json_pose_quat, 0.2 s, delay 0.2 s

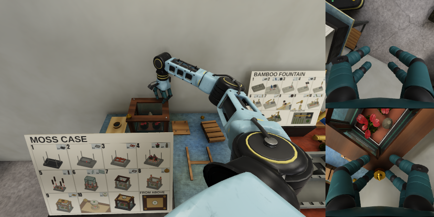R 548 -397 203, 0 -1 -100, 100 2 0, 36, tips 18 -26 131, 19 26 131, -19 18 131, -19 -19 131. L 444 393 252, 1 0 -100, 10 100 0, 36, tips 19 26 131, 19 -26 131, -19 -26 131, -19 26 131. Base. Head -39 44. Camera 117 -51 655, 56 -45 -70, -62 -78 0
{"right": {"position": [0.548, -0.397, 0.203], "rotation": [0.003, 0.698, 0.716, -0.001], "gripper": 0.036, "thumb": [0.018, -0.026, 0.131], "index": [0.019, 0.026, 0.131], "middle": [-0.019, 0.018, 0.131], "ring": [-0.019, -0.019, 0.131]}, "left": {"position": [0.444, 0.393, 0.252], "rotation": [0.003, 0.049, 0.999, 0.000], "gripper": 0.036, "thumb": [0.019, 0.026, 0.131], "index": [0.019, -0.026, 0.131], "middle": [-0.019, -0.026, 0.131], "ring": [-0.019, 0.026, 0.131]}, "base": [0.000, 0.000, 0.000], "head": [-0.675, 0.769]}

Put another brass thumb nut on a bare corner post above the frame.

{"right": {"position": [0.551, -0.396, 0.201], "rotation": [0.002, 0.757, 0.654, 0.000], "thumb": [0.018, -0.026, 0.130], "middle": [-0.019, 0.006, 0.127], "ring": [-0.019, -0.006, 0.127]}, "left": {"ring": [-0.019, 0.025, 0.131]}}
